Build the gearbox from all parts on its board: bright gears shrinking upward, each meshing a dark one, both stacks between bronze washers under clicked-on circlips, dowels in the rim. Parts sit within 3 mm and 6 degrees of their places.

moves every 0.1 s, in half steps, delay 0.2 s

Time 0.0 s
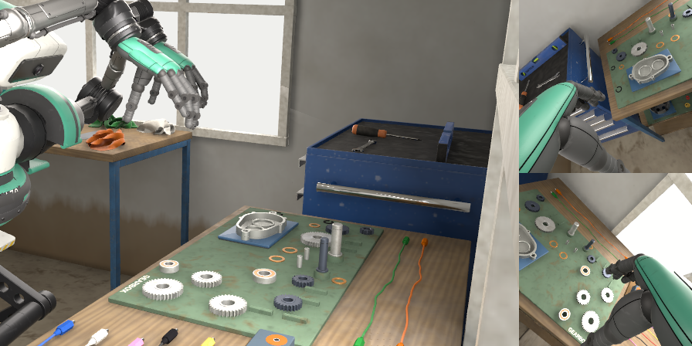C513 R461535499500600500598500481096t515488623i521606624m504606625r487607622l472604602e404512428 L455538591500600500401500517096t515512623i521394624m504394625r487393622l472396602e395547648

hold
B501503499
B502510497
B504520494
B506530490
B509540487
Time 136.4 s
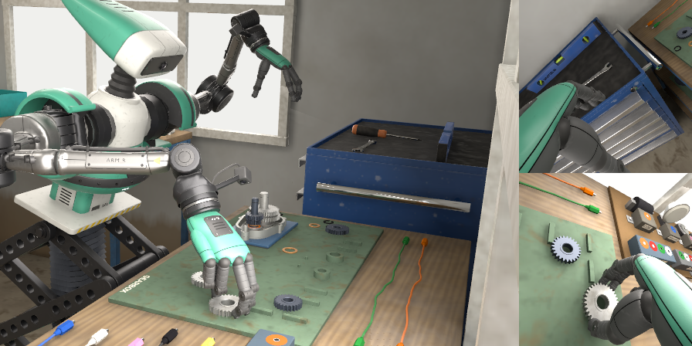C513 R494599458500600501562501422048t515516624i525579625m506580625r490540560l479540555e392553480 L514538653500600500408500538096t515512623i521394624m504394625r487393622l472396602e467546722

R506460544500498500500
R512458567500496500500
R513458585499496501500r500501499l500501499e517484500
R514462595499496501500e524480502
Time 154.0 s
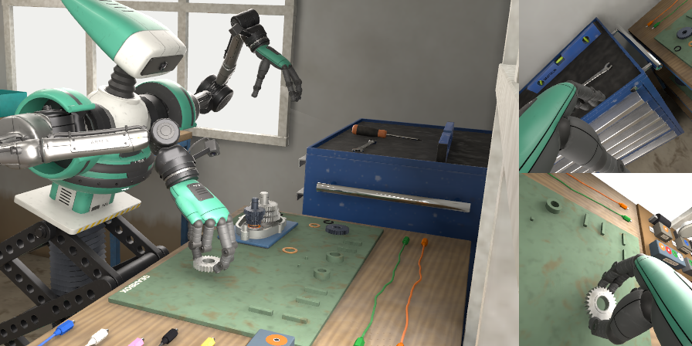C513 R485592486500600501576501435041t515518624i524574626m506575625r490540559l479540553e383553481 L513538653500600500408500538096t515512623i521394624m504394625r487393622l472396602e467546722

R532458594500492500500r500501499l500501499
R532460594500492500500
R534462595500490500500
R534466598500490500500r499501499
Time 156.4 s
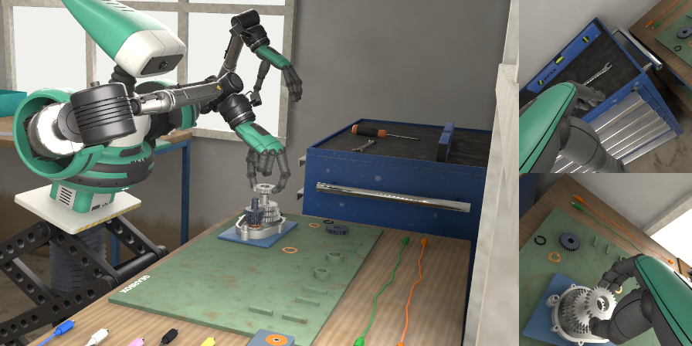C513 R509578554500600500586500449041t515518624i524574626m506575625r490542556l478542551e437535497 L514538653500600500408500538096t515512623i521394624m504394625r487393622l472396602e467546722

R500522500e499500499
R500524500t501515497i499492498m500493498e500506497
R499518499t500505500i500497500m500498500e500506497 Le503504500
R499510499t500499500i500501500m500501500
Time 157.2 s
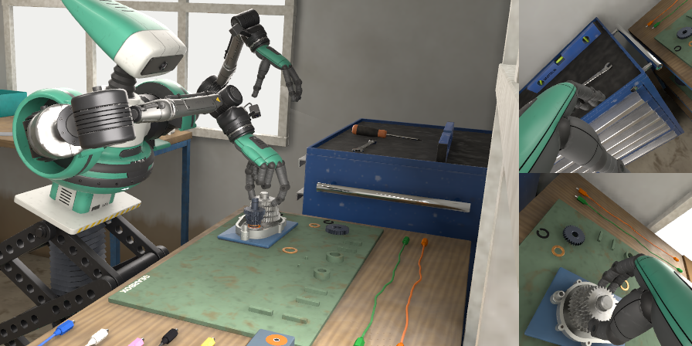C513 R509584554500600500586500449045t515516624i524575626m506576626r490542556l478542551e437537497 L514538653500600499408500538096t515512623i521394624m504394625r487393622l472396602e468547722

Rt500497500i500505500r501497503l500500503
Rr500499506l500499504
R499492501t500498500i499502500m500502500r500499505
R500478500l501498504
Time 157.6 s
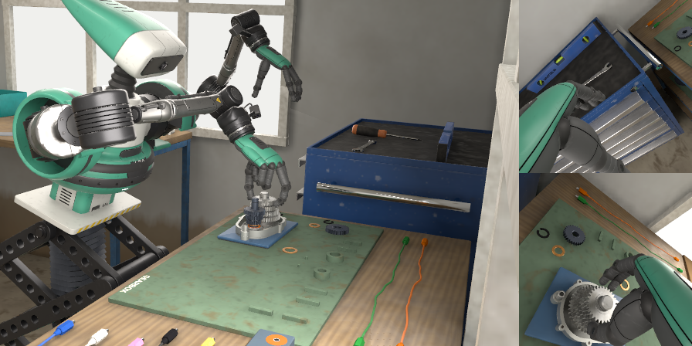C513 R509584554500600500586500449054t515512624i524581626m506581626r490540558l478541553e437537497 L514538653500600499408500538096t515512623i521394624m504394625r487393622l472396602e468547722

R506464500500498500500t500499500r500500502
R517460500500496500500r500500502l501499503
R534468503500492500500r500500502
R558484505500484500500r500500502
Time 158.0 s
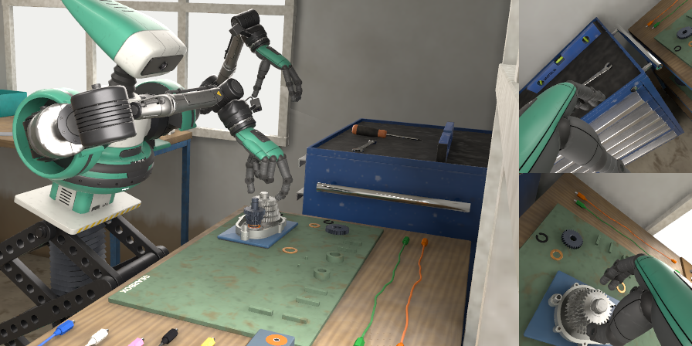C513 R510579554500600500586500450057t515511625i523583626m506582626r490540563l479539558e437536497 L514538653500600499408500538096t515512623i521394624m504394625r487393622l472396602e468547722

R578500506500476500500r500500502l500500501e528508520
R589516506500470500500e529512522
R595528506501466499500
R595538506501464499500
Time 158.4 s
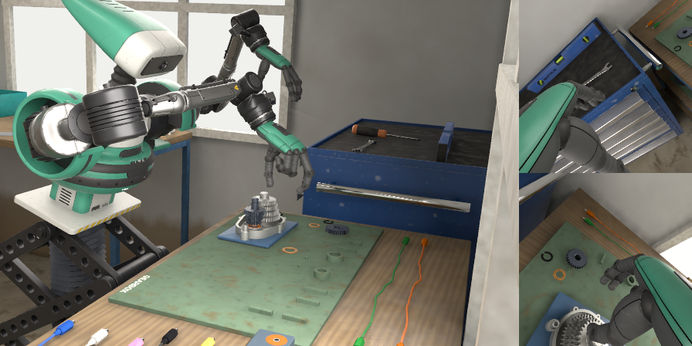C513 R522577554499600499592501461057t515511624i523583626m506582626r490540566l479539559e441536501 L514538653500600500408500538096t515512623i521394624m504394625r487393622l472396602e467546722

R590546504501466499500
R581548506501474499500
R565544504501482499500
R545536504500488497500
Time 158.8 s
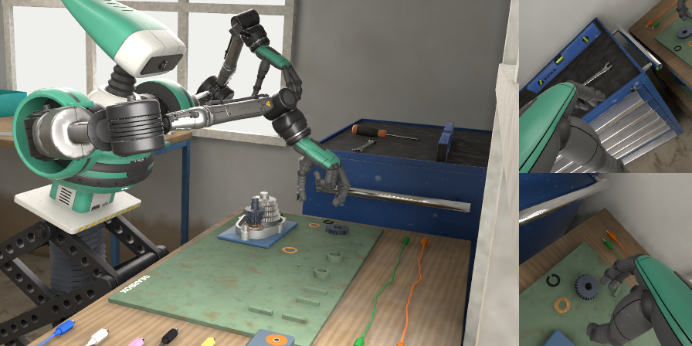C513 R541585555498600500599502484057t515511624i523583626m506582626r490540566l478539560e449542506 L514538653500600500408500538096t515512623i521394624m504394625r487393622l472396602e468547722

R527524502
R511514500500498497500
hold
R500500500
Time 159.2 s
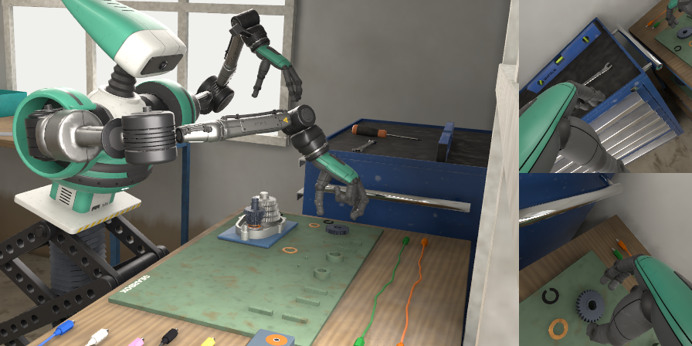C513 R549591556498600500600501491057t515511624i523583626m506582626r490540566l478539560e454547511 L514538653500600500408500538096t515512623i521394624m504394625r487393622l472396602e468547722

hold
R499504501
R500520500e499502499
R499530499
R500530500
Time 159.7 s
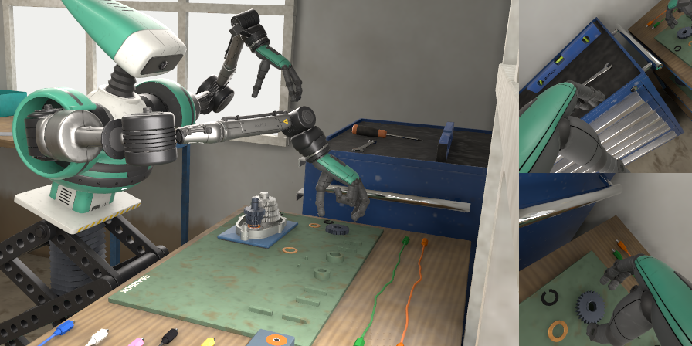C513 R549592556499600500600501491057t515511624i523583626m506582626r490540566l478539560e454547511 L514538653500600499408500538096t515512623i521394624m504394625r487393622l472396602e468547722

R500526500
R500522500
R500516500
R499512501
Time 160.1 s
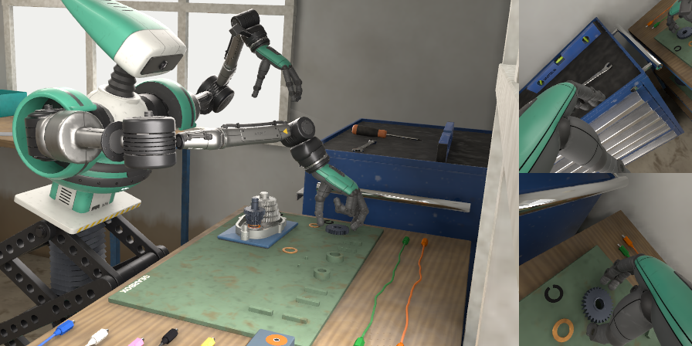C513 R549598556499600500600501491057t515511624i523583626m506582626r490540566l478539560e454549511 L514538653500600499408500538096t515512623i521394624m504394625r487393622l472396602e468547722

R497510500t500504500i500496500m500496500
Rt500510500i500491500m501490500
R499508499t500512500i500489500m501488500
Rt500507500i500492500m500497500
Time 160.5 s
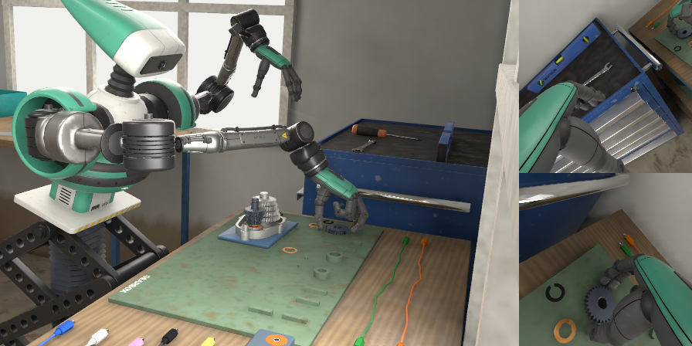C513 R550599556500600500600500491054t515512625i523582626m506581625r490540566l478539560e454550511 L513538653500600499408500538096t515512623i521394624m504394625r487393622l472396602e468547722

R497508500t501505499i500499499m500499499r500500499l500500499
Rt501512498i500498499m499495498r500500497l501500497
Rt502518496i499495498m499491497
R500504500i499494499r500500497l501501497
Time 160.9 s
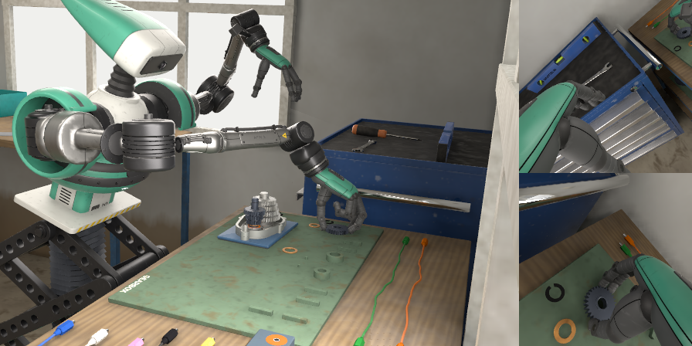C513 R550599556500600500600500491044t515517625i523576626m506576625r490540566l478539559e454550511 L513538653500600499408500538096t515512623i521394624m504394625r487393622l472396602e468547722

R500500500t501518497i499491499m500489498r500500497
R499490499r500500497l500500498
R497478500r500500497l500500498
R490464496
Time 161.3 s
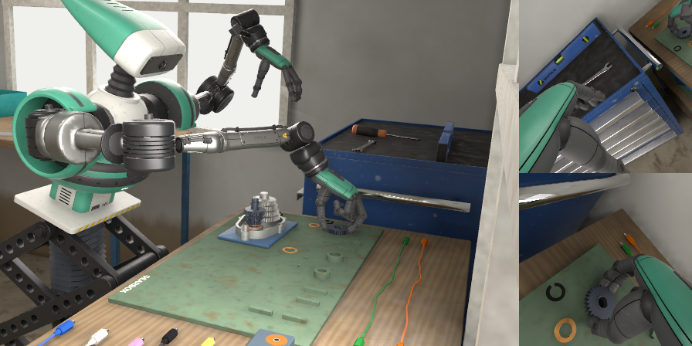C513 R550599556499600500600501491042t515519624i523576625m506576625r490540562l479540556e454550511 L513538653500600499408500538096t515512623i521394624m504394625r487393622l472396602e468547722

R472456488500502500500t500518496r500501497l500501498
R452450479500506500500e468470464
R433448470500512500500e457468455
R421448465500516500500m500489497r500501499l500501498e446470450
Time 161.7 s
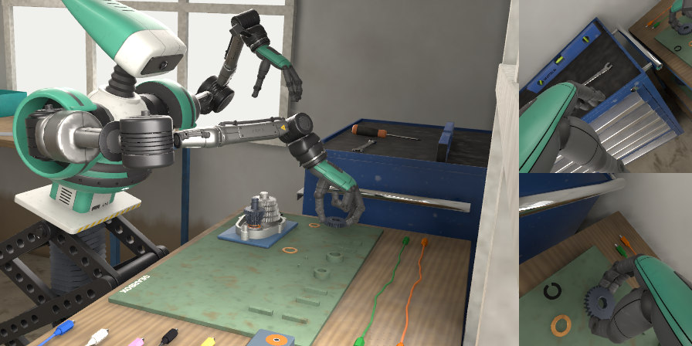C513 R547594555499600500600501491041t515519624i523575625m506575625r490540559l479540553e452548509 L514538653500600499408500538096t515512623i521394624m504394625r487393622l472396602e468547722

R413450462500518500500e437470449
R410454462499518501500
R410454462499518501500r499501499
R414456463501518501500
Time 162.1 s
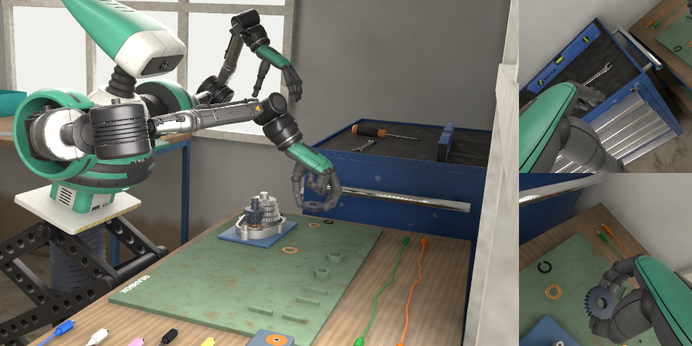C513 R532584548500600500598500481041t515519624i523575625m506575625r490541557l478542551e441542499 L514538653500600499408500538096t515512623i521394624m504394625r487393622l472396602e468547722

R423460466501516501500
R435464471500512503500
R452472479
R469480488499504501500
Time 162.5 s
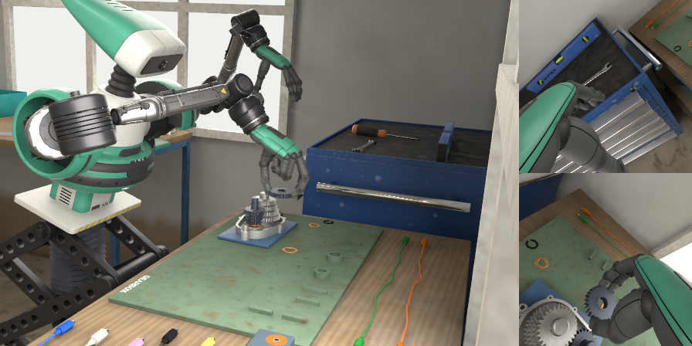C513 R515575541501600501595500469041t515519624i523575625m506575625r490542556l478542551e428539491 L514538653500600499408500538096t515512623i521394624m504394625r487393622l472396602e468547722

hold
hold
R500498500
hold
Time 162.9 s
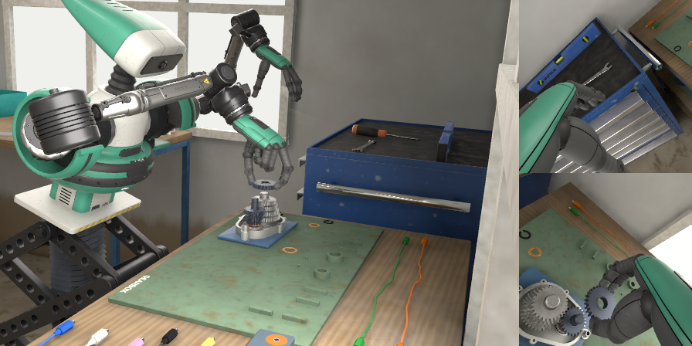C513 R508571538500600500594500465041t515519624i523575625m506575625r490542556l478542551e423538489 L514538653500600499408500538096t515512623i521394624m504394625r487393622l472396602e468547722

R494500503
R483508514
R476518521
R477530519e493502496
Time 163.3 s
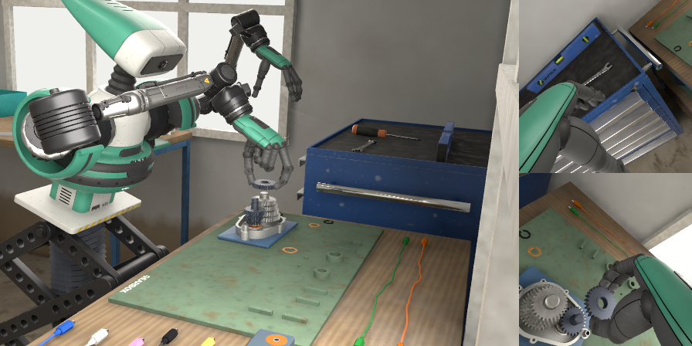C513 R508571538500600500594500465041t515519624i523575625m506575625r490542556l478542551e423538489 L514538653500600499408500538096t515512623i521394624m504394625r487393622l472396602e468547722

R486534511
R493528504
R499520501
R500518500
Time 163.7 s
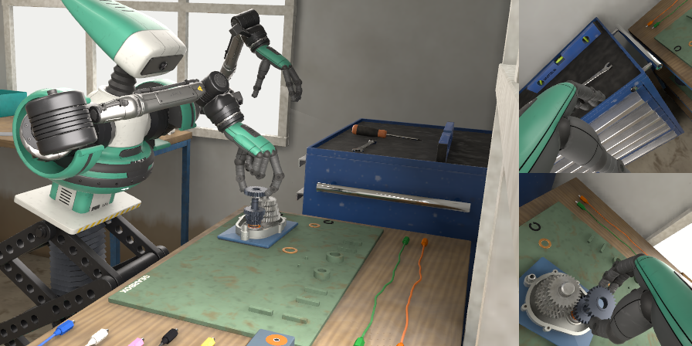C513 R504576542500600500594500465041t515519624i523575625m506575625r490542556l478542551e422539488 L514538653500600499408500538096t515512623i521394624m504394625r487393622l472396602e468547722

R499518501
R499522499
R499524499t500511498i500496499m500493498r500501500
R500518500t500502500i500499500m500499500r500501500
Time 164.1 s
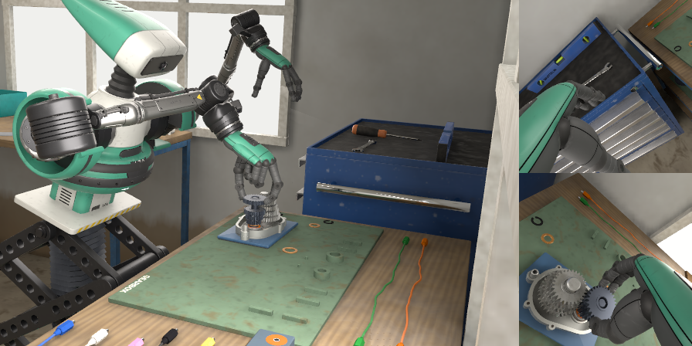C513 R503581542500600500594500466041t515519624i523575625m506575625r490542556l478542551e422540487 L514538653500600499408500538096t515512623i521394624m504394625r487393622l472396602e468547722

R500508500t500499500i500501500m500501500r500499500
Rt500499500i500502500m500502500r500499500
Rt500499500i500503500m500502500
Rt500498500i500503500m500503500
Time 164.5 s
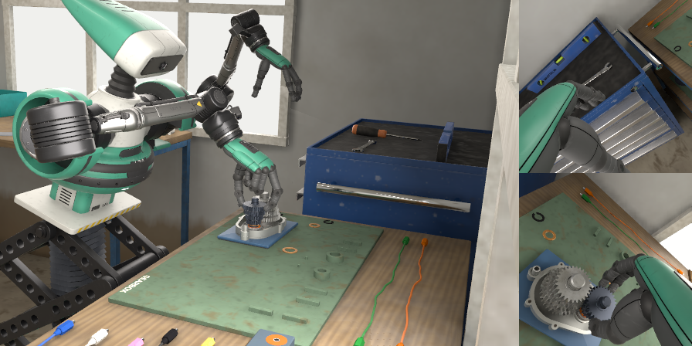C513 R504584542500600500594500465044t515517625i524576625m506576625r490542556l478542551e422542487 L513538653500600499408500538096t515512623i521394624m504394625r487393622l472396602e468546722

Rt500495500i500504500m500504500r500499502l500499502
Rt500496500i500502500r500499503l500499503
R499494501t500498500i500501500r500499507l501497504
R499486501l501499505
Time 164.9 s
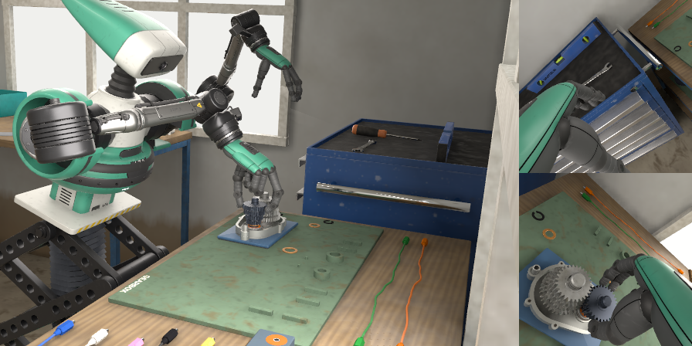C513 R504585542500600500594500465050t515514625i524580625m506580625r490541557l478541551e422542487 L514538653500600499408500538096t515512623i521394624m504394625r487393622l472396602e468547722

R500478500r500500504
R500474500r500500502l500500503
R500476500r500500502
R500484500r500500502l500500502
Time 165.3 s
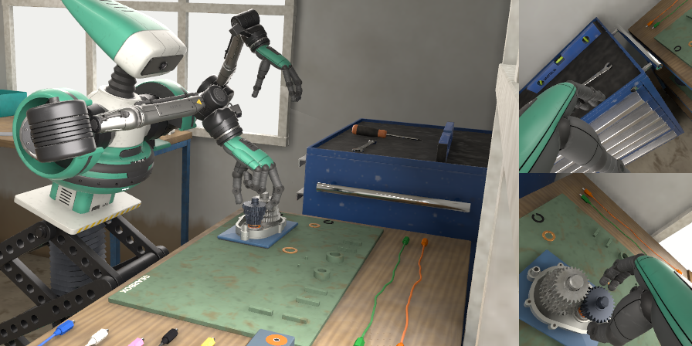C513 R503582542500600500594500465054t515512624i524580625m506581625r490540564l479539557e422541487 L514538653500600499408500538096t515512623i521394624m504394625r487393622l472396602e468547722

hold
hold
hold
Ri500501500
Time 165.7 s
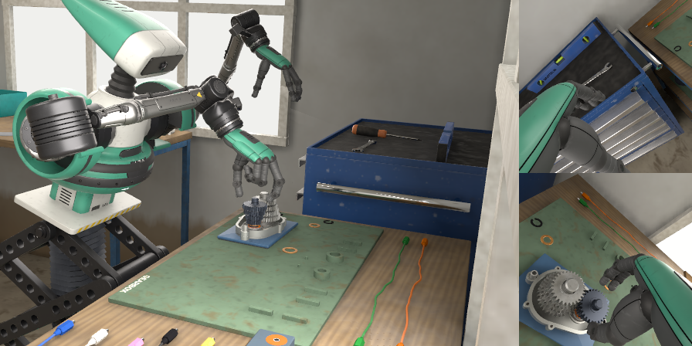C513 R503579542500600500594500465054t515512624i524580625m506581625r490540566l478539560e422540488 L514538653500600500408500538096t515512623i521394624m504394625r487393622l472396602e468547722

Rt500496500i498506501m500491496
Rt500488501i496515501m499477485
Rt500480499i494520499m499468467
Rt501481498i494517497m501474457
Rm501487472
Rm501497485
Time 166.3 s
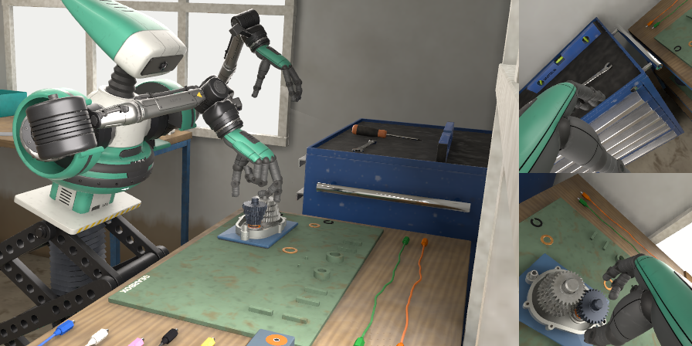C513 R503579542500600500594500465064t515496625i519599625m505550599r490540566l478539560e422540488 L514538653500600499408500538096t515512623i521394624m504394625r487393622l472396602e468547722

Rm500499494
Rm500500496
hold
R503498497500496500500t499508501i499489502
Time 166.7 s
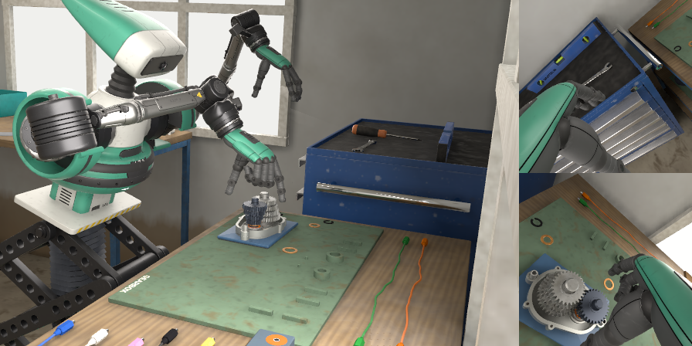C513 R503579542500600500594500465071t515488623i516605623m506543576r490540566l478539560e422540488 L514538653500600499408500538096t515512623i521394624m504394625r487393622l472396602e468547722

R512496489500488500500t499514501i499484500
R520496478500478500500t500514499i500483494
R527504471501466499500t500512494i500487486e478514488
R533512465501456499500t500512487i501489485e478518488
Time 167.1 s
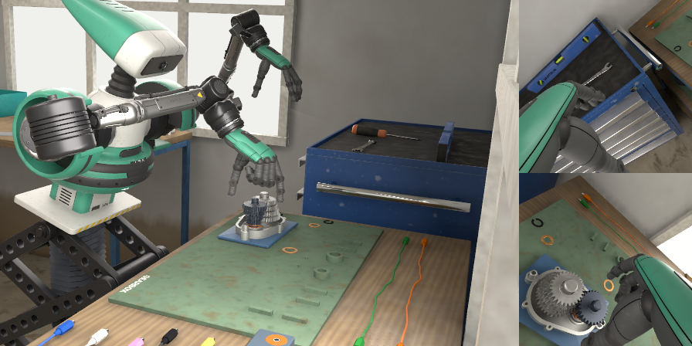C513 R504579541500600500595500469058t515496624i515594625m506543574r490540566l478539560e422541487 L514538653500600499408500538096t515512623i521394624m504394625r487393622l472396602e468547722

R535524464501448499500t501511485i501491490e482524490
R536530465500444500500t501510489i501496496
R536538465500442500500t500505494i500497499
R537544464500442497500t500503498
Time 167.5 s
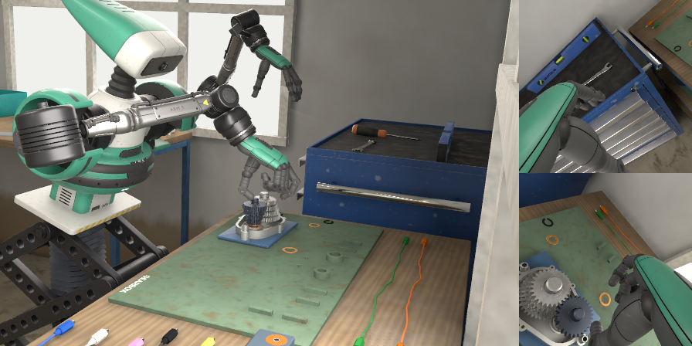C513 R511581535499600500600501498032t516513612i516577608m506543574r490540566l478539560e418544485 L514538653500600499408500538096t515512623i521394624m504394625r487393622l472396602e467546722

R535548464500448497500i500499500
R532544467500458497500t501505499i501496499m500500498r500500499l501500499
R523536475500472497500t500501500i500499500m501500500r500500501l501500500
R516526485500484500500i500501500m500500501r500500501
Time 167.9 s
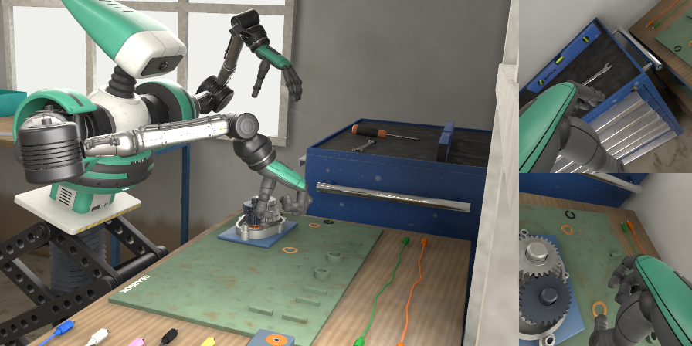C513 R518590527499600500593501536025t516519607i516574607m506543574r490540566l478539560e419551485 L514538653500600499408500538096t515512623i521394624m504394625r487393622l472396602e467547722

R507512493500492500500m500500501
hold
Rr500500499
hold
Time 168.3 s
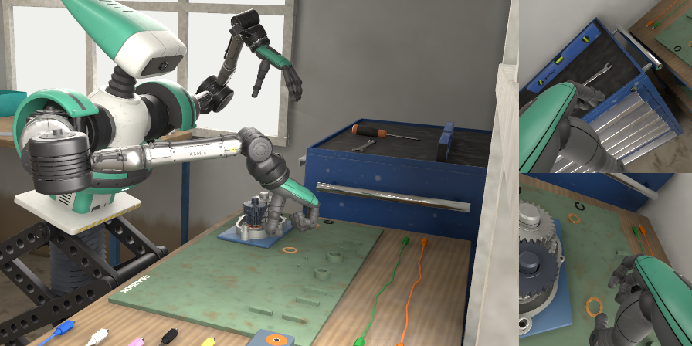C513 R522596524499600500587500549023t516520606i517574607m506543574r490540567l479539560e422554486 L514538653500600499408500538096t515512623i521394624m504394625r487393622l472396602e467546722

R500506500
R499522499
R497538500e496506499
R497540500
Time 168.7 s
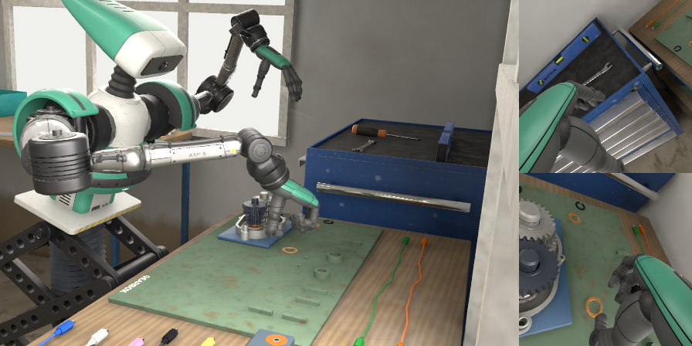C513 R522597523500600500587500549024t516520606i517574607m506543574r490540566l479539560e422555486 L514538653500600499408500538096t515512623i521394624m504394625r487393622l472396602e467546722

R500530500t501503500i500496500
R500520500t501504500i500495500
R500512500t501505500
Ri500495501
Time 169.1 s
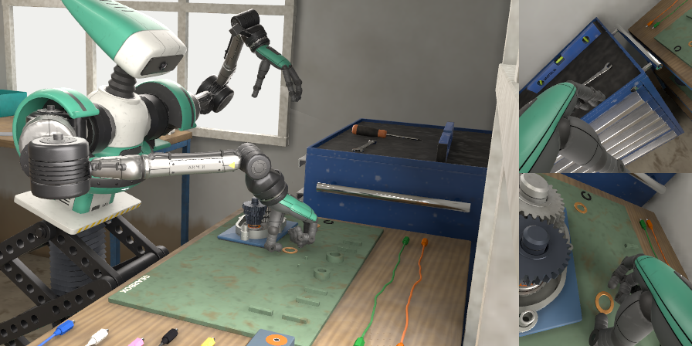C513 R522604523500600500587500549021t516521607i517572607m506543574r490540566l479539560e421556485 L514538653500600499408500538096t515512623i521394624m504394625r487393622l472396602e468547722

hold
Rt500502500i500495500
Rt500502500i500495500
Rt500499500i500499500
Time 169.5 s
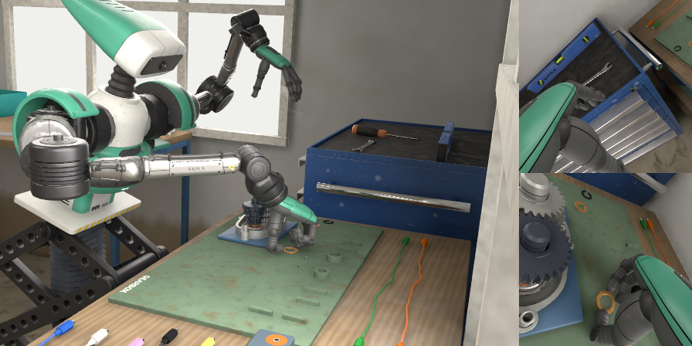C513 R522604523500600500587500549015t517525606i517567608m506543574r490540566l479539560e421557485 L514538653500600499408500538096t515512623i521394624m504394625r487393622l472396602e468547722

Rt500502499i500497499m500500498r500500498l500500498
R497502500t500503499m500500497r500500497
R497494500t500504499i501496499m500500497r500500497l500500497
R499486499i501495499m500500497r500500497
R500478500t500502499m500500497r500500497l501500498
R499472501500502500500t500501499i500496499m500500497r500500497l500501498
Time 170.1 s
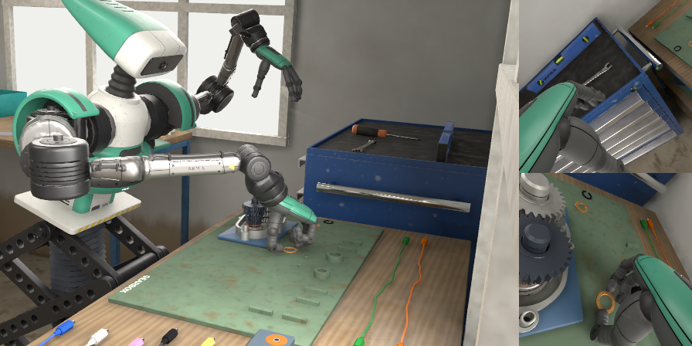C513 R522604523500600500587500549015t517525607i517567608m506543571r490540563l479540557e421557485 L514538653500600500408500538096t515512623i521394624m504394625r487393622l472396602e468547722

R496464510500504500500m500500497r500501498
R491452520500508500500m500500499
R482440536500516500500r500501500
R477436548499524501500e494462500
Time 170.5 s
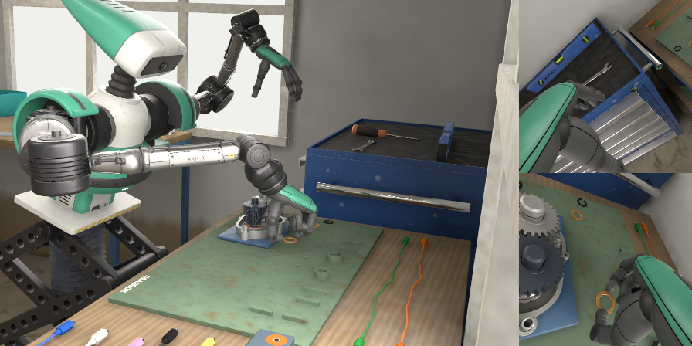C513 R521598525500600500588500548015t517525607i517566608m506544567r490540560l478540554e421555485 L514538653500600500408500538096t515512623i521394624m504394625r487393622l472396602e468546722

R475438555499532501500
R475446558500536500500i501496498
R474454556500536500500t500502499
R475460555500536500500i501495498m500501499r500501499
